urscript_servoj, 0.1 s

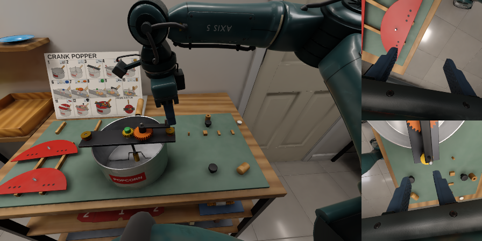R joints 112 22 -93 100 -74 98 -9, 418 -63 1070, 5 -12 -99, 100 -6 6, 38. L joints 138 77 -126 117 -76 95 -48, 364 360 1032, 0 -1 -100, -100 -8 0, 78. Torso joints 376. Base. Head -13 41. Camera 112 -19 1313, 74 -17 -65, -23 -97 0
servoj([1.9503, 0.3800, -1.6225, 1.7375, -1.2889, 1.7120, -0.1601]) # right
rq_move(168) # right
servoj([2.4104, 1.3470, -2.1989, 2.0453, -1.3269, 1.6618, -0.8339]) # left
rq_move(75) # left
set_torso([0.376])
set_base([0.000, 0.000, 0.0000])
set_head([-0.2291, 0.7080])

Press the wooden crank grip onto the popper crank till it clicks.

servoj([1.9599, 0.4750, -1.6713, 1.9291, -1.3522, 1.7559, -0.1831]) # right
set_base([0.000, 0.000, 0.0001])
set_head([-0.2266, 0.7080])
